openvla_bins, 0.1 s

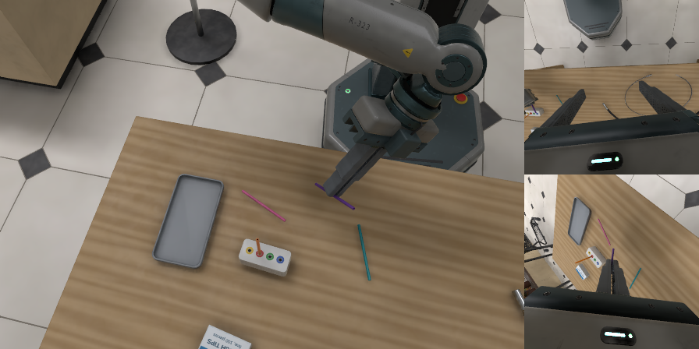R 116 20 712, -46 63 63, 84 8 53, 4. L 499 -82 560, 5 44 90, 99 8 -9, 128. Camera 761, -4 -44 -89

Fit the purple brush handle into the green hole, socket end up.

124 131 126 117 133 137 1 128 128 128 128 128 128 255
